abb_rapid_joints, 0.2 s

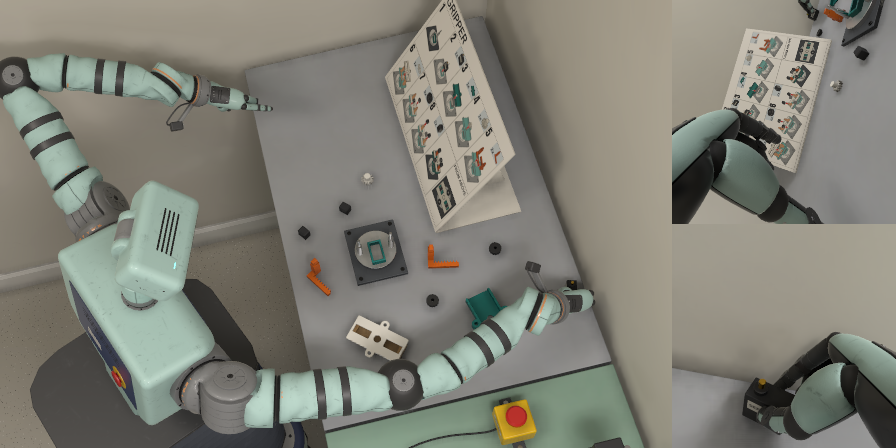R joints 80 52 -56 35 86 -48 66, 782 -407 33, 34 39 -86, 76 -65 0, 8, tips 13 23 104, 13 51 105, 5 37 60. L joints 45 119 -33 132 92 -22 8, 478 301 153, 45 8 -89, -64 73 -26, 61, tips 13 11 103, 13 -89 104, 5 -37 63. Torso joints 176. Base. Camera 74 -784 1838, 21 40 -89, 81 -59 -7
T_ROB_R: MoveAbsJ [80.4,51.8,-56.5,35.4,86.3,-47.6,65.8], vmax, fine, tool0;
T_ROB_R: g_MoveTo 8.5;
T_ROB_R: Set_thumb [13.0,23.0,104.3];
T_ROB_R: Set_index [13.3,51.3,105.5];
T_ROB_R: Set_middle [5.2,36.9,59.7];
T_ROB_L: MoveAbsJ [45.2,118.9,-33.1,132.3,91.6,-22.3,7.9], vmax, fine, tool0;
T_ROB_L: g_MoveTo 60.7;
T_ROB_L: Set_thumb [12.8,10.6,103.2];
T_ROB_L: Set_index [13.0,-88.8,103.9];
T_ROB_L: Set_middle [4.7,-36.7,63.0];
Set_torso [175.9];
Set_base [0.0,0.0,0.0];

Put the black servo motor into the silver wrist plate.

T_ROB_R: MoveAbsJ [80.8,52.6,-56.4,36.7,86.2,-48.7,66.9], vmax, fine, tool0;
T_ROB_R: g_MoveTo 0.0;
T_ROB_R: Set_thumb [13.8,31.7,102.4];
T_ROB_R: Set_index [14.3,43.8,103.3];
T_ROB_R: Set_middle [5.2,36.9,57.2];
T_ROB_L: MoveAbsJ [45.2,119.0,-33.2,132.3,91.6,-22.3,7.9], vmax, fine, tool0;
T_ROB_L: g_MoveTo 60.6;
T_ROB_L: Set_thumb [12.7,10.2,103.3];
T_ROB_L: Set_index [12.9,-89.0,104.2];
T_ROB_L: Set_middle [4.7,-36.7,62.9];
Set_base [-0.1,-0.2,0.0];
